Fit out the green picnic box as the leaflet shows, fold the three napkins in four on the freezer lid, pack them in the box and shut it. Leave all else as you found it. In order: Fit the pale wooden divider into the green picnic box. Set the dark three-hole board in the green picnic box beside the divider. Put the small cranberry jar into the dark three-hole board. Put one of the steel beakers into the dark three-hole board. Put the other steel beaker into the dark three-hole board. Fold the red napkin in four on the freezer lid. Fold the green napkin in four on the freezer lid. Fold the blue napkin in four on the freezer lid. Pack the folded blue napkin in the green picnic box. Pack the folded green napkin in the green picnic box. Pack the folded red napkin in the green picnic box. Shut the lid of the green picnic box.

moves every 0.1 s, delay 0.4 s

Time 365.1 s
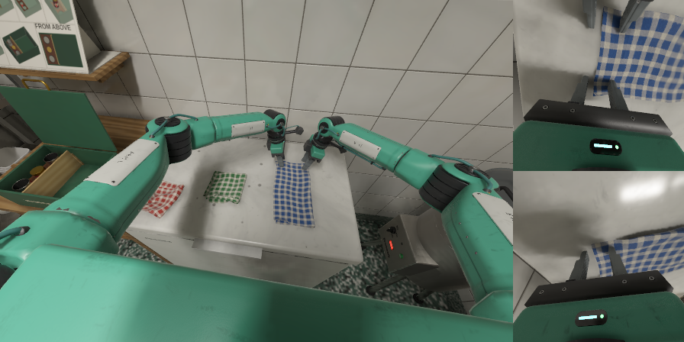C550 R554660391473596499489496401038e613587312 L528660396525596492485495401037e446581343 E509552

R499502498499500500497 L500501499500500500497
hold
R499502498500500500497 L499501499500499500497
hold
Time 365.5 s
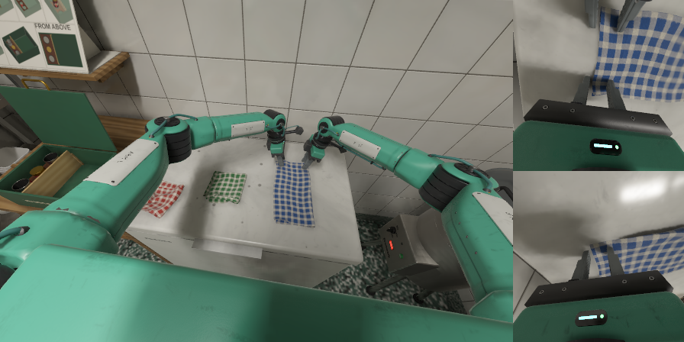C551 R554660391474596499489496401032e613587312 L528660395525596492485496401032e446581343 E509552

R499501499499500500497 L499501499500500500497
hold
R499501499500500500497 L499501499500500500497
hold
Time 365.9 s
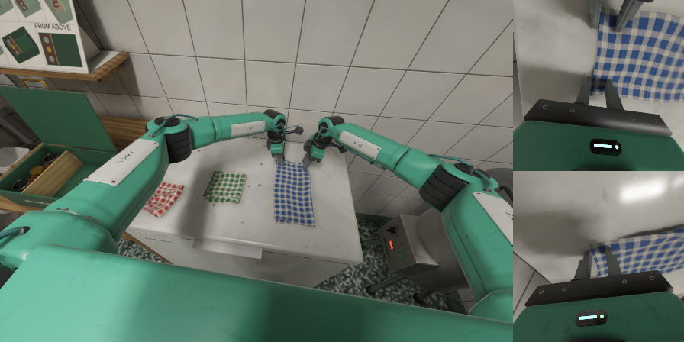C551 R554660391474596499488496401026e613587311 L528660395525596492485495401026e446581343 E509552

R500502499500500500497 L499501499500500500497
hold
R500502499500500500497 L500501499500500500497
hold
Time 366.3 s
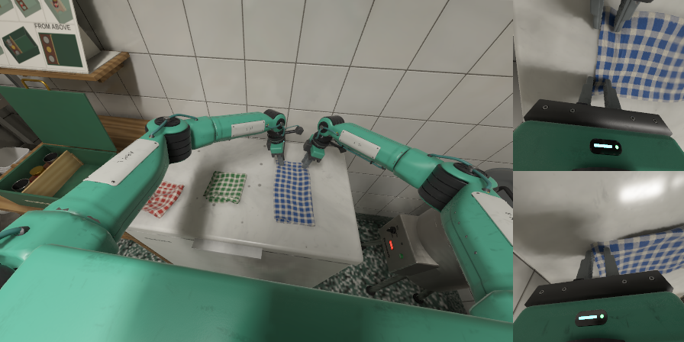C551 R554660391474596498489495401020e612587312 L528660395525596491486495401020e446581343 E509552

R500502498500500500497 L499501499500500500497
hold
R500502499500500499497 L499501499500500500497
hold
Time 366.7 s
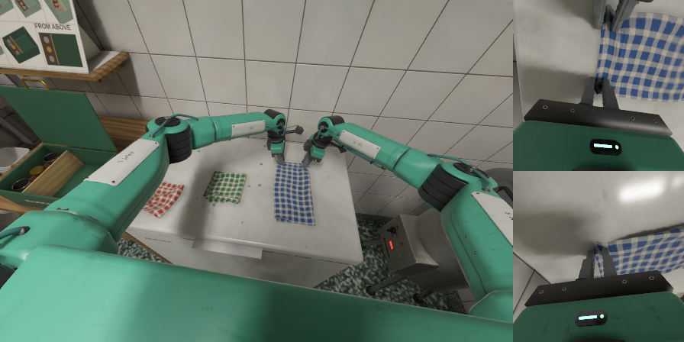C551 R554660391473596498489495401015e612587312 L528660396525596491486495401015e446581343 E509552

R500502499500501500497 L499502499500500500497
hold
hold
hold
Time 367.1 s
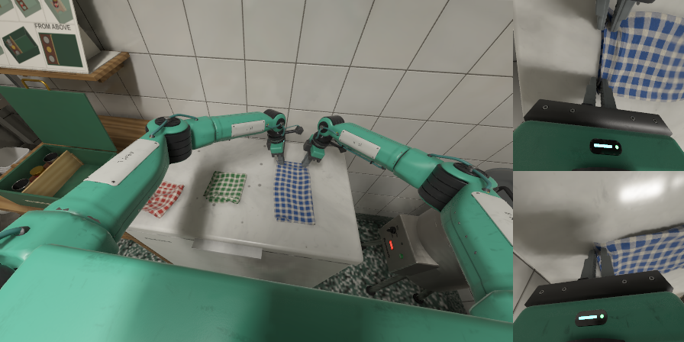C551 R554660391474596498489495401010e612587312 L528660396525596491485495401009e446581343 E509552

hold
hold
R501502498500500499497 L499502499500500501497
hold
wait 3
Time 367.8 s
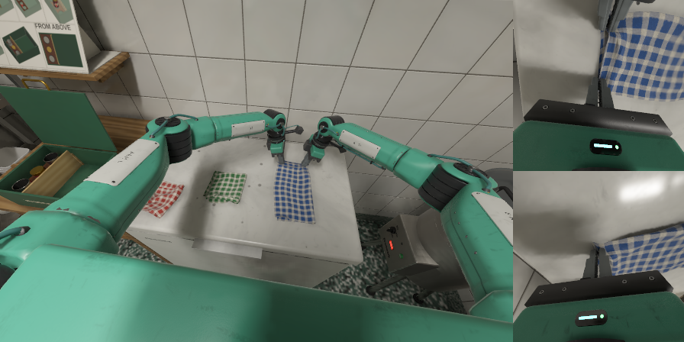C550 R554659391473596498488495401005e612587312 L528660396525596491485495401003e446581343 E509552

R501502499500500500504
L499502498500500500504
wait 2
R500497498501500499500 L499496498501500500500
R500492497 L498491496502500500500
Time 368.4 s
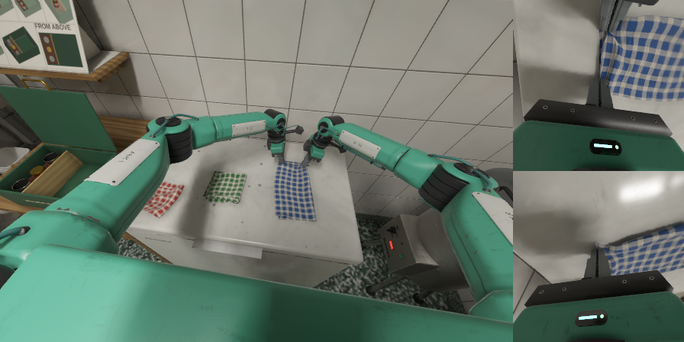C551 R554659391473596498488495401002e612587312 L528660396525596491485495401002e447581343 E509552

R500488497502500499500 L498487496
R500486496 L498485497502499500500
R500486496502501500500 L499485497
R500487497 L498487496501500500500
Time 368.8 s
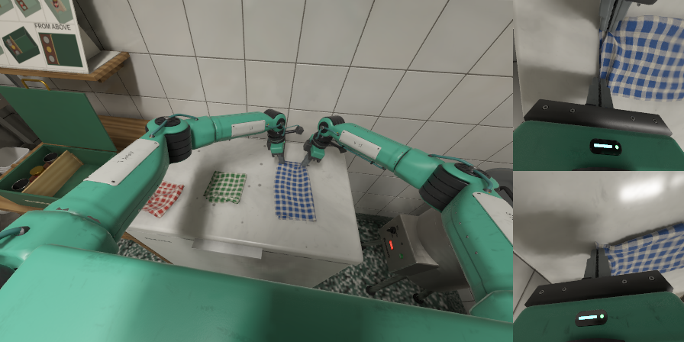C551 R554659390473596499488496401002e613587311 L528660395525596492486495401002e446580343 E509552

R500488497501500500500 L498487497502500500500
R500489497501500499500 L498487498
R500492497501500499500 L499492498
L499497498
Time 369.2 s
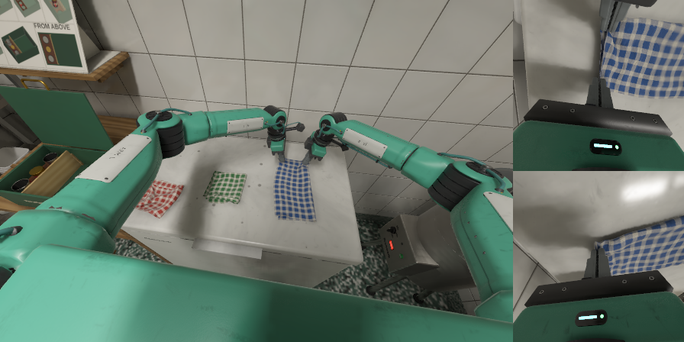C551 R554654389474596502487498401002e616584310 L528654394525597495486498401002e442577344 E509552

R500499499
hold
R499498498 L498498499501500500500
R499493495502500500500 L498493495502499500500
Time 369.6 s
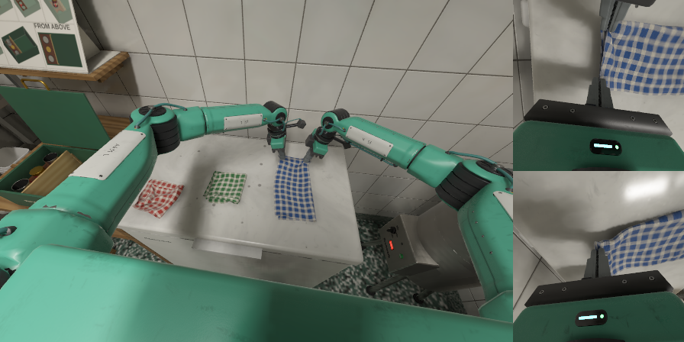C551 R554650388474597503487500401002e618582309 L528650393525597496486500401002e440574344 E509552

R500487492503500499500 L498487491503499499500
R500484490503500499500 L498484488503500499500
R500484489503499499500 L498485488503500500500
R500485489503499499500 L498486489503499500500e492488501
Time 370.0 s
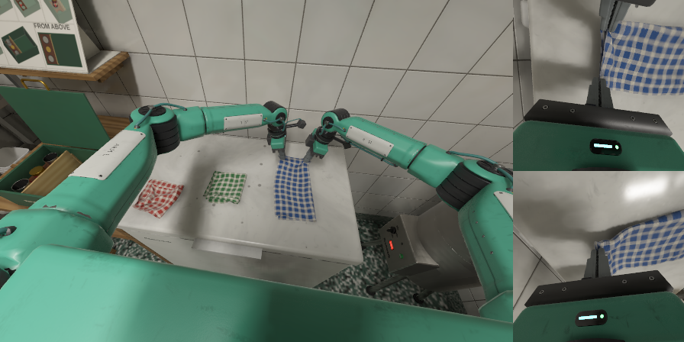C551 R553650388474597503487500401002e618582309 L528649393525597497486500401002e439574344 E509552

R500486490504499499500 L498485489503499500500
R500485490504500500500 L497485489504500500500
R499485489503500500500 L497485488504500500500
R500487486503499499500 L497488485503499500500
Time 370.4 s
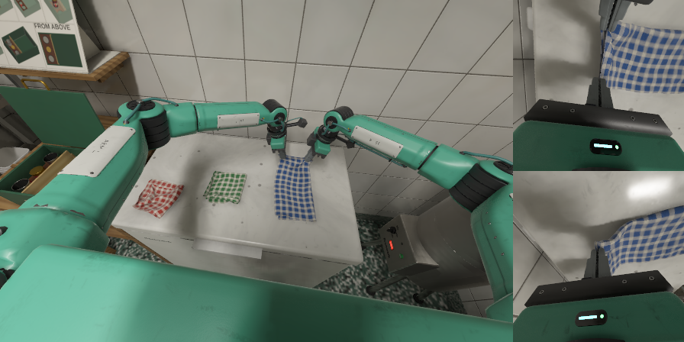C551 R553644385475596508488505401002e624580307 L528644389526596501487505401002e434570345 E509552

R499490483503499499500e510493493 L497491482503499500500
R499492482503499499500 L497492481503499500500
R499492481503499499500 L497492480503499500500
R500493481503499499500 L497493480503499500500
